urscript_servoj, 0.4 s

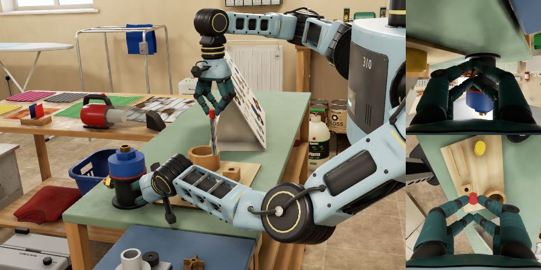R joints 117 84 -106 120 98 -98 68, 382 -355 219, -1 1 -100, 85 -53 -1, 11, tips 19 -14 130, 19 14 130, -19 6 128, -19 -7 128. L joints 42 -10 -53 56 -133 35 66, 558 -220 49, 39 -75 -54, 89 47 0, 0, tips 19 7 129, 19 -7 128, -19 -7 128, -19 7 128. Torso joints 750. Base. Camera 383 790 548, 3 -94 -33, -100 -1 -5
servoj([2.0440, 1.4743, -1.8577, 2.0940, 1.7116, -1.7104, 1.1842]) # right
rq_move(230) # right
set_thumb([0.019, -0.014, 0.130]) # right
set_index([0.019, 0.014, 0.130]) # right
set_middle([-0.019, 0.006, 0.128]) # right
set_ring([-0.019, -0.007, 0.128]) # right
servoj([0.7252, -0.1739, -0.9234, 0.9844, -2.3257, 0.6185, 1.1513]) # left
rq_move(255) # left
set_thumb([0.019, 0.007, 0.129]) # left
set_index([0.019, -0.007, 0.128]) # left
set_middle([-0.019, -0.007, 0.128]) # left
set_ring([-0.019, 0.007, 0.128]) # left
set_torso([0.750])
set_base([0.000, 0.000, 0.0000])

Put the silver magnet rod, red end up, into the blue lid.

servoj([2.0663, 1.0453, -1.9088, 1.6262, 1.8237, -1.6563, 0.7454]) # right
rq_move(255) # right
set_thumb([0.019, -0.007, 0.128]) # right
set_index([0.019, 0.002, 0.126]) # right
set_middle([-0.019, 0.001, 0.125]) # right
set_ring([-0.019, -0.001, 0.126]) # right
servoj([0.7240, -0.1726, -0.9240, 0.9891, -2.3280, 0.6202, 1.1540]) # left
set_thumb([0.019, -0.007, 0.121]) # left
set_index([0.019, 0.014, 0.116]) # left
set_middle([-0.019, 0.013, 0.117]) # left
set_ring([-0.019, -0.013, 0.117]) # left
